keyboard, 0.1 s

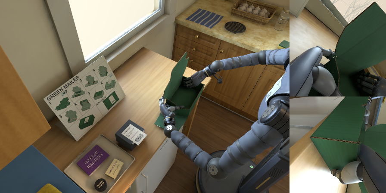R 287 1041 1008, -57 69 44, -58 4 -82, 3, tips 17 41 124, 22 59 124, 4 60 124, -12 60 121, -27 59 109. L 168 1005 834, 58 7 81, 81 -1 -58, 96, tips 9 30 114, 22 -108 124, 4 -102 126, -10 -40 66, -23 -39 59. Base. Camera 1957, 0 76 65, 100 0 0

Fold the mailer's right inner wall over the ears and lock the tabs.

R> d1 f2 w1 i1 j1 x3 thumb 1 1 -1 index 0 1 1
